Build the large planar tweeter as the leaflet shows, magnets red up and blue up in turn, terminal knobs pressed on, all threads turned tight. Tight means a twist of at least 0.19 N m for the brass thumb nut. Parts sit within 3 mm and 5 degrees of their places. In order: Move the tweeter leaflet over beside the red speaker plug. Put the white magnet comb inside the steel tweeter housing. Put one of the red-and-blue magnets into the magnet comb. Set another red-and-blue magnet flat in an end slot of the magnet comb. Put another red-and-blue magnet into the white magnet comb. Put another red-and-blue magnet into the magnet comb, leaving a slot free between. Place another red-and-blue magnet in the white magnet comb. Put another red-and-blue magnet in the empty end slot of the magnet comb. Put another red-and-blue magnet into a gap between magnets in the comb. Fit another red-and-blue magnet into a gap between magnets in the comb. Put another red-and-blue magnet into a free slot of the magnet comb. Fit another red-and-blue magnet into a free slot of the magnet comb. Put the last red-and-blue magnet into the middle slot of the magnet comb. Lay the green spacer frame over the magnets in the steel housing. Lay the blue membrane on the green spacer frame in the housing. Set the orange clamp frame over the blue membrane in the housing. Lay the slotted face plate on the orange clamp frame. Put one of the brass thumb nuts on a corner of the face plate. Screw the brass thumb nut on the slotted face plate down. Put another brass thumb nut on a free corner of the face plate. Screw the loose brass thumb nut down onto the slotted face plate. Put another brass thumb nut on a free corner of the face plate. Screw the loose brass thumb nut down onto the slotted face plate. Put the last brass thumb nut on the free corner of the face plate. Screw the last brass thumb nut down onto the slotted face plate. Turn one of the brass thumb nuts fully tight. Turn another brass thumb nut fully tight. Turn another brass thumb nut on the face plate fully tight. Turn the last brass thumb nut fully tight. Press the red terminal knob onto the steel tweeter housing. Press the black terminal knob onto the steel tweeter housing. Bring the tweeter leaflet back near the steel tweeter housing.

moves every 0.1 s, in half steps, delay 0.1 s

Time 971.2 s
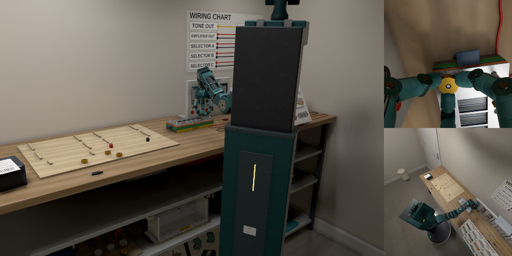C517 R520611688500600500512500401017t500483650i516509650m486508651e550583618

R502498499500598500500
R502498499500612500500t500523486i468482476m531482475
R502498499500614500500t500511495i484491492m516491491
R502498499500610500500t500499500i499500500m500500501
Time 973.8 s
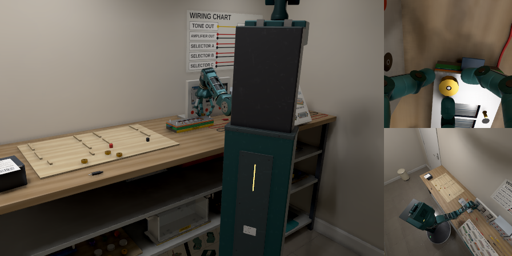C517 R520610688500600501523501403039t500473652i524514652m475514652e551584619

Rt500510497i487493495m513493495
Rt500502500i498499500m502499500
Rt500504499i495497499m505497499
Rt500513495i484491492m516491492
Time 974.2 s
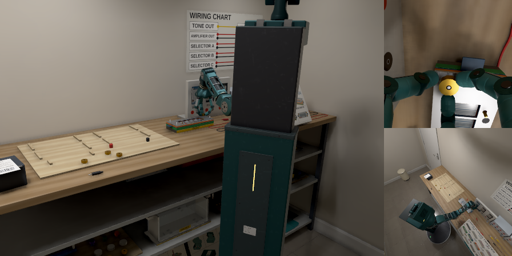C517 R520610688500600501523501403028t500477651i518511651m481511651e551584619

Rt500523488i473484482m528484482
Rt500521489i473484481m527485482
R500498500500502500500t500524486i468481474m531482475
R500498500498534501500t500523486
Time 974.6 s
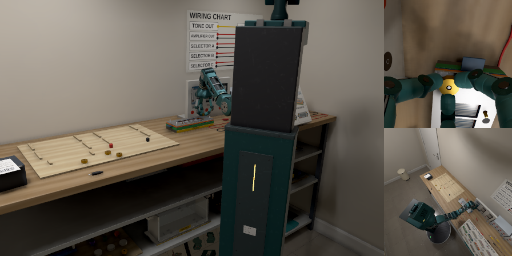C517 R520611688500600501522501403017t500484649i515509650m485508649e551584618

R502498499498578501500
R501498497500604500500i467481473
R499498498499612498500t500520488i470483477m528484479
R499498498499614498500t500510495i485491491m514492492
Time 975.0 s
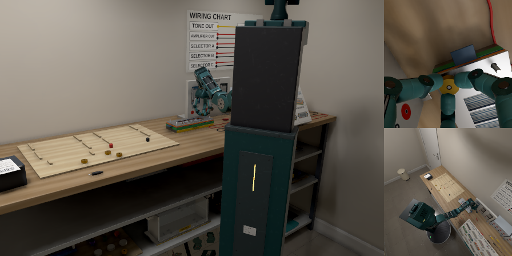C517 R520611688499600500454499411017t500484649i515509650m486508649e545577620

R499498498500610500500t500499500i499500500m500500501
R499498498502544499500i501500500m499500500
R497498499499454498500
R497500499500402500500
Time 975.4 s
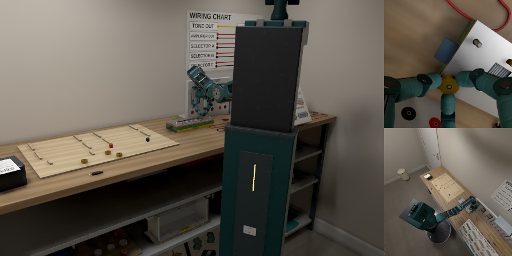C517 R520610688500600500431500428021t500482650i517510650m484509650e542571622

R502500499500388500500t500495502i502501501m497502502
R502500499500386500500t500508497i486492493m512493494
R502502499500390500500t500521489i472484481m526485482
R501502502503456501500t500528483i466480473m533481473
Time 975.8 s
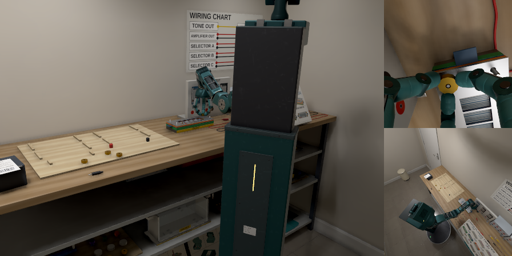C517 R520610688500600500508500400018t500482650i516509650m486508649e550582619

R501500502500546500500t500526484m531482475
R500500500498598501500
R502500499500612500500t500522487i470482477m528484479
R502500499500614500500t500511495i485491492m513492492
